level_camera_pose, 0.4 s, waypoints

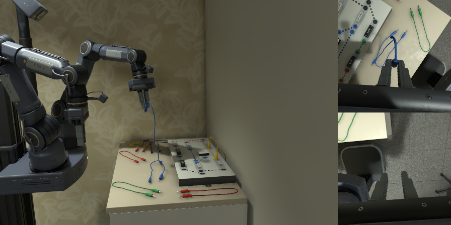R -308 304 1060, 1 100 0, 9 0 -100, 25. L -114 254 1424, 15 96 -23, -85 1 -53, 11. Base. Camera 1371, -1 20 98, 100 3 0
R423576515501600500509500400025 L471564606515596477415501447011 B500500500

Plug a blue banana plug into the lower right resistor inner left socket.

L469550600531587462422501437000
